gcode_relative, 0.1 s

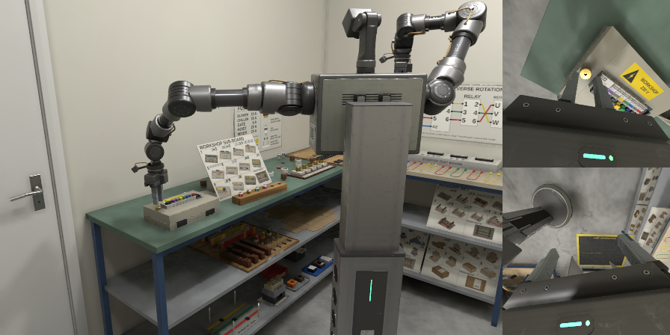R 418 -259 532, 0 0 -100, 90 -44 0, 110. L 172 786 111, 0 0 -100, 96 -26 0, 28. Base. Camera -1313 387 635, 97 1 -25, 1 -100 -1

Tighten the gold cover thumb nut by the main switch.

T2 G91 G1 X0.0 Y0.0 Z0.0 A0.0 B0.0 C7.1 S28.2
